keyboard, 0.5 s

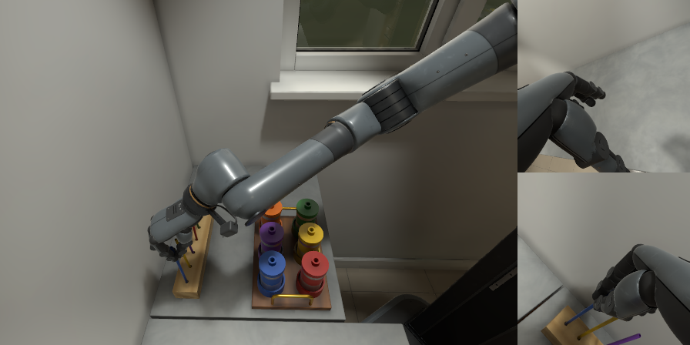R -176 502 290, -8 100 -2, -97 -8 -25, 0, tips 17 42 124, 24 51 125, 6 56 125, -13 40 64. L 283 383 -30, 0 100 0, 87 0 49, 96, tips 17 13 122, 29 -106 123, 6 -107 125, -18 -107 121. Base. Camera 686, 0 69 73, 100 1 0

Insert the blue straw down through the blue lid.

R> d53 r58 w1
